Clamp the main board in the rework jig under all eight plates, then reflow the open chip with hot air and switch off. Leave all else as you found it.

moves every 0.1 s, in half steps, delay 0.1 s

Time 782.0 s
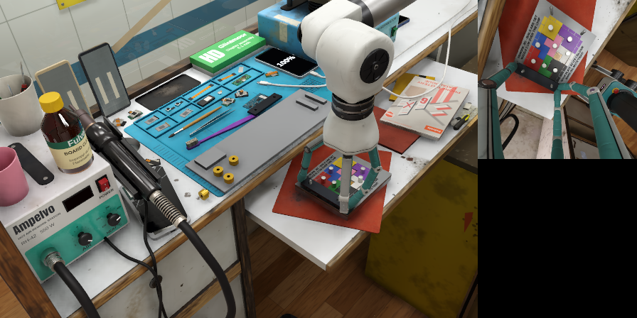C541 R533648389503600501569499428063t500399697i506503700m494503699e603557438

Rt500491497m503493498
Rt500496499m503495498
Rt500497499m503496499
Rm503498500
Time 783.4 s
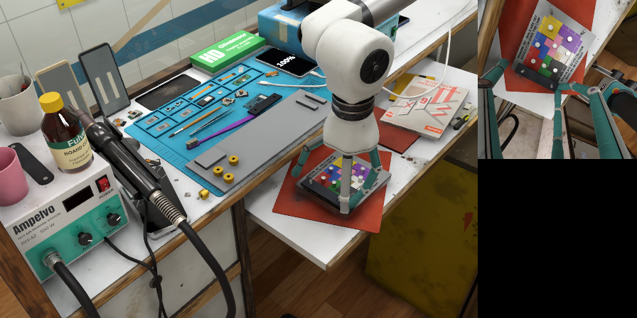C541 R533648389503600501569499428072t500387692i506504699m494504699e603557438

R502462496500498500500i500498499m500496501e509484496
R500436497500494500500m501496500
R498410501500478500500m502496499
R495402511500458500500t500501501m502500499
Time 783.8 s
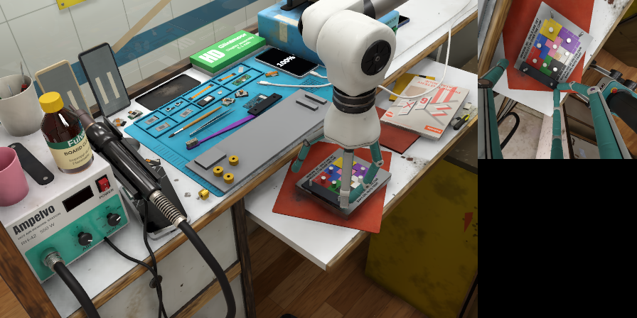C541 R533643389502600501570499429071t500387692i506502699m494501700e604554437

R485412545500440500500t500503502m501503499
R475430582501430502500t500504502m500503500
R465456616501424502500
R459480632500420500500t500502501m500501500e517538524
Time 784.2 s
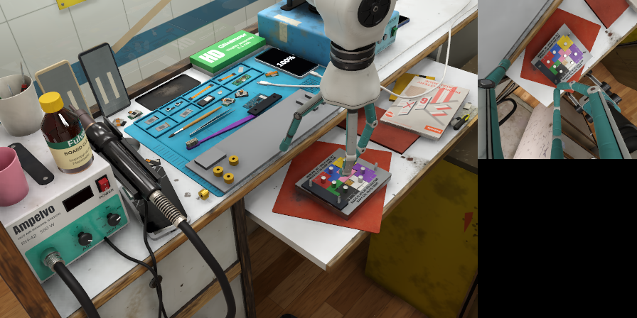C541 R531628395501600502588500452069t500390694i507502699m495502699e608552438

R456492639500418500500e511540522
R456496642501418502500e503538518
R456496642500418503500e496540515
R456496642500418503500e484536509
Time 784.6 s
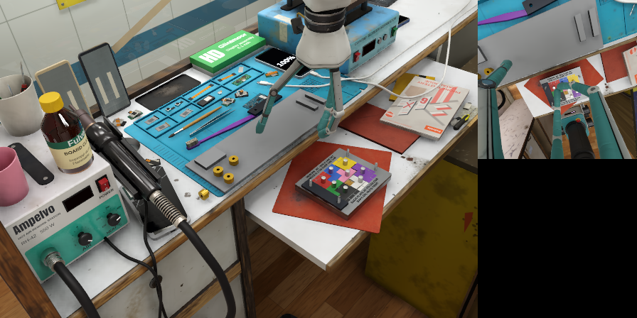C541 R524626418500600501600500496068t500392695i506502699m494503700e610558441

R454498643501418502500
R456498642501418502500
R459500635501422502500
R462502623501428502500
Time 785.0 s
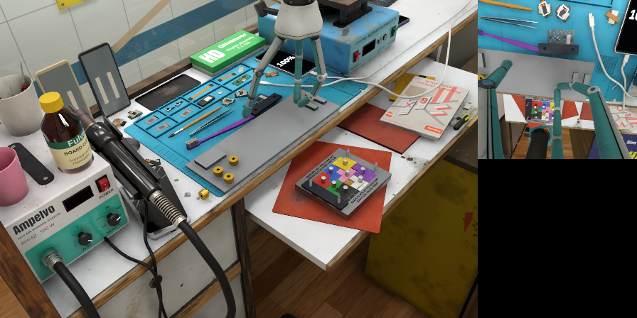C541 R516626443499600500591501541068t500392695i506502699m494503700e606563442

R471516597501440502500
R477524568501452502500
R488522538503470500500
R494512516
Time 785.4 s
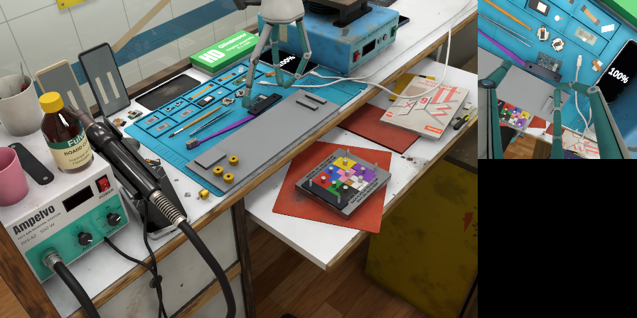C541 R511628461499600498570502571068t500392695i506502699m494503700e599568440

hold
hold
hold
R499508496
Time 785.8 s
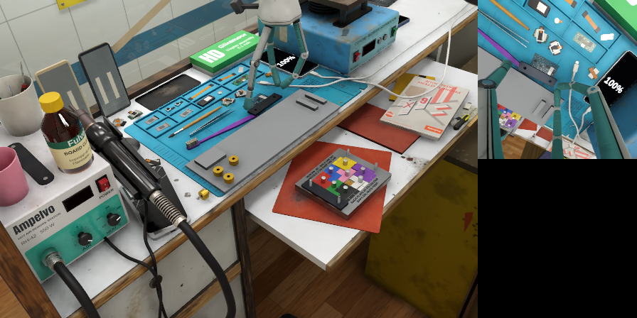C541 R510630463499600500565501576068t500392695i506502699m494503700e597569440

R499516496
R499522496500500503500
R500520497
R501514494
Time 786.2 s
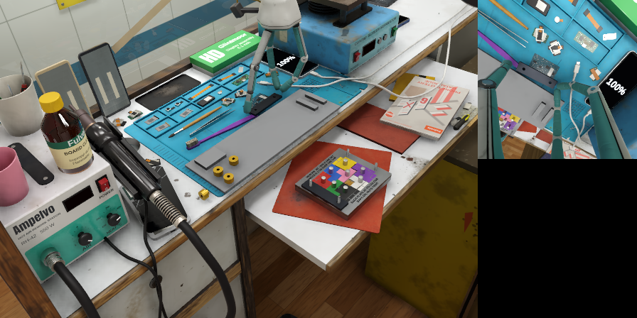C541 R510632463498600500565501576068t500392695i506502699m494503700e598570441

R498508494500500500500
hold
R498500494
hold
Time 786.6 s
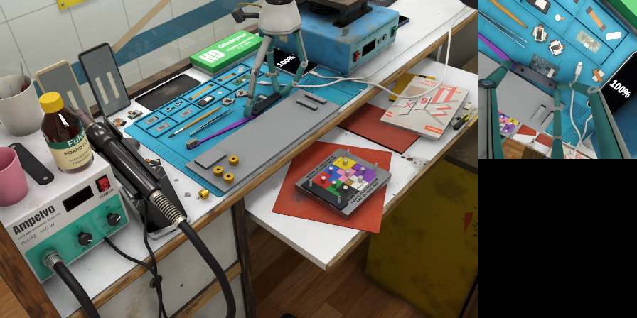C541 R510635463498600499565502576069t500392695i506502699m494503700e598571441

R499498496
Rm500499500
hold
Rm499498500
hold
Rt500507503
hold
Rt500506502m500499501
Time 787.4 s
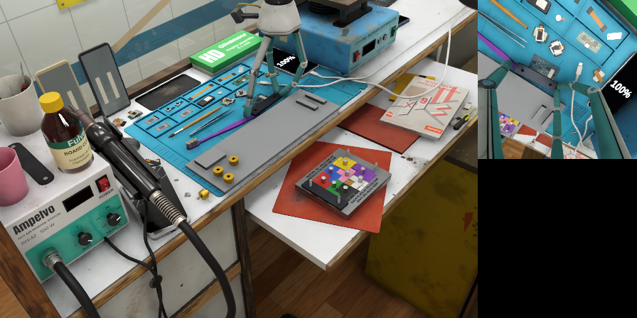C541 R510635462498600499565502576067t500394696i506502699m494503699e598571441

Rt500504501m500500501
hold
Rt500503501m500501500
Rt500503500m500501499
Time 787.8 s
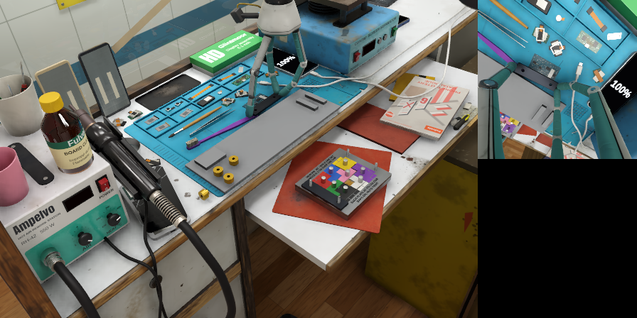C541 R510634462498600499565502576063t500400698i506502699m494503700e598571441

hold
Rt500504501m500501499
Rt500509502
Rt500512504m501500500
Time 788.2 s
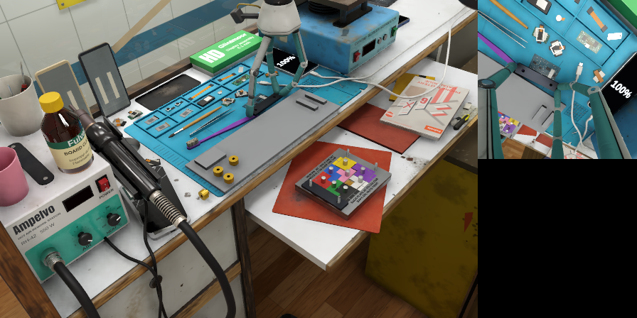C541 R510635462498600499565502576063t500401697i506503699m494504699e598571441

hold
Rt500509502m500497500
Rt500508502m500494500
Rt500509502i500497499m501491500
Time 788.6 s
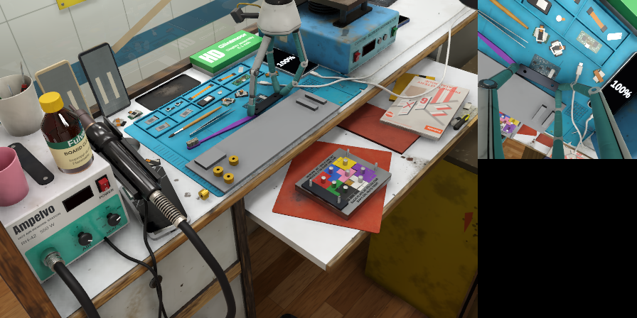C541 R510634462498600499565502576062t500405698i506505699m494506700e598571441

R500496497t500512503m502490499
R500490497i500498499m502490499
R500484497m502489497
R500476497
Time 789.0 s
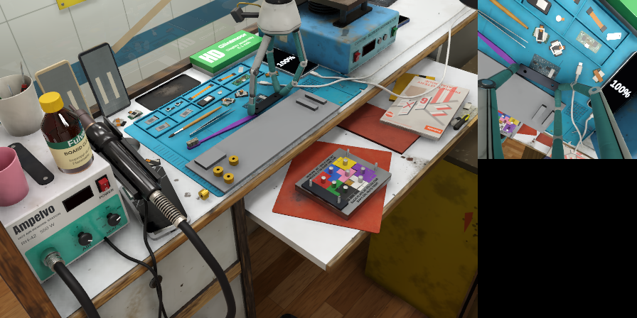C541 R510634462498600499565502576061t500406698i507505699m494505701e598571441

hold
R502484496t500506503
Rt500509503
Rt500511503
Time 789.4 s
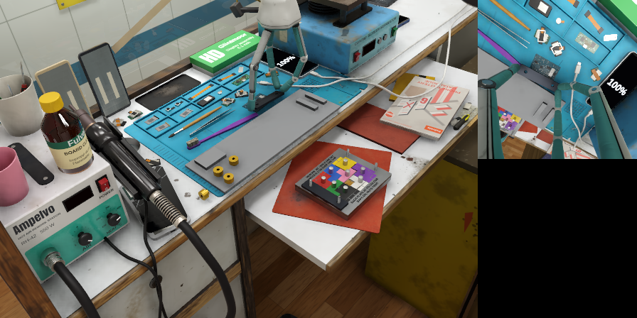C541 R510631462498600499565502576061t500406698i507504698m493505701e598570440

R500496497m503490497
Rt500512503
R508494494503500500500t500512503
R524486488506500498500
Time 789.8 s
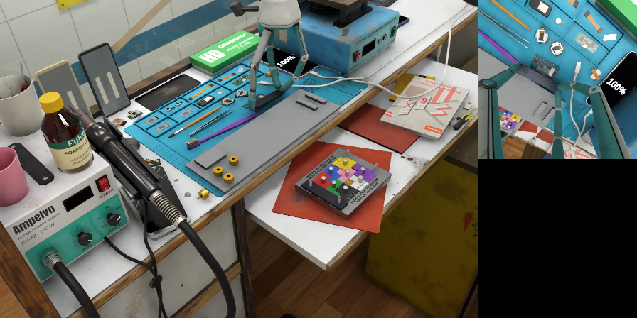C541 R510631462498600499565502576060t500407699i507504698m493506701e598569440

R544482483510500497500
R562482483515500497500
R574488487518500494500
R579490490518500494500e572480518
